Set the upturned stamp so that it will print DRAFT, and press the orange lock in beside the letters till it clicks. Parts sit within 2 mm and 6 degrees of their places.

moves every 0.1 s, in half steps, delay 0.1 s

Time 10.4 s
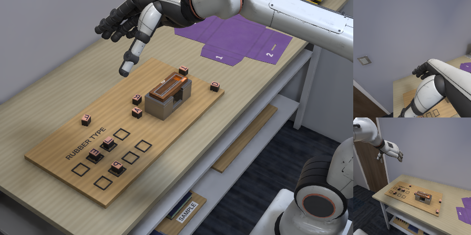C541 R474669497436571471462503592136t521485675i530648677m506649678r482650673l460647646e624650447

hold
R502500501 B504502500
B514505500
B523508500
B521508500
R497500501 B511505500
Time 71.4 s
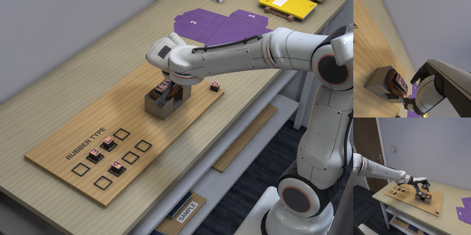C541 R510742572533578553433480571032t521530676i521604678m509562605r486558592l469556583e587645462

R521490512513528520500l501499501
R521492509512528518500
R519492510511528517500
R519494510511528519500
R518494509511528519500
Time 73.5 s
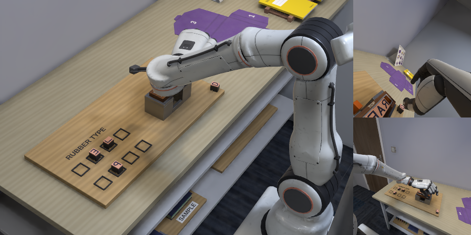C541 R525737580529580552524441577032t521530676i521604678m509561605r486557594l470555584e574647471

R508498503504510508500
R513498506507516512500
R514498507507522514500
R516498508509526518500
R518500509511528519500
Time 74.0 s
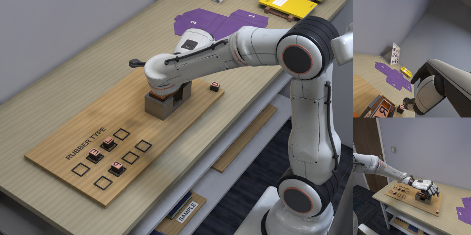C541 R527736582528581552541441569032t521530676i521604678m509561605r486557594l470555584e570648474

R521500509511528519500
R519502508511528519500
R519504508511528519500
R518506509510530521500
R518508509510530521500
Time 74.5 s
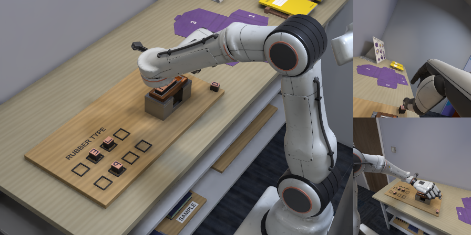C541 R532737584527580553566445550032t521530676i521604678m509561605r486557594l470555584e566649477

R516510508511528519500
R516512506511528519500
R513514506511528519500
R511516505509528518500
R509518504508528520500
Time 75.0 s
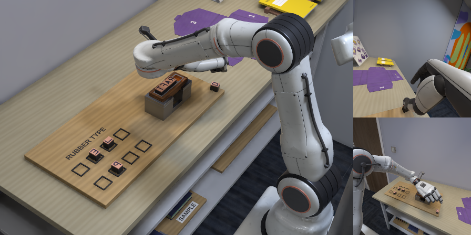C541 R535740586526580554587456524032t521530676i521604678m509561605r486557594l470555584e561652483

R508518503510528521500
R506520502510528521500
R504520501510528521500
R504522501511528519500
R503522499511528519500
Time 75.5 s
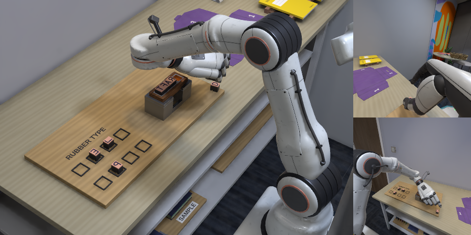C541 R537746587525580555596473495032t521530676i521604678m509561605r486557594l470555584e557656489

R501522498508528520500
R501522498508526520500
R503520499508522517500
R503516499507518514500
R501510498503512509500
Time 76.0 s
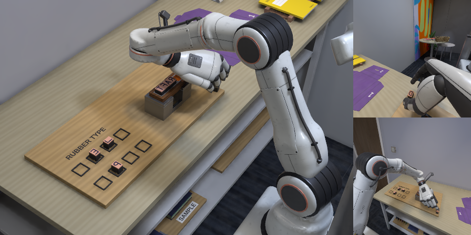C541 R537753587526578556594493467032t521530676i521604678m509561605r486557594l470555584e554659495

R501504498501504506500
hold
hold
R503498499500500500500
hold
